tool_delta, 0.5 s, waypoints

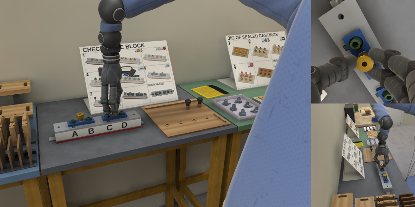R -156 431 968, 0 100 1, -19 1 -98, 14, tips 0 -20 176, 15 17 177, -15 17 178. Camera 520, 0 39 92, 100 0 0

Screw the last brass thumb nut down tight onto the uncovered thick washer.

R503502500500501583486t500512496i500495498m500493497
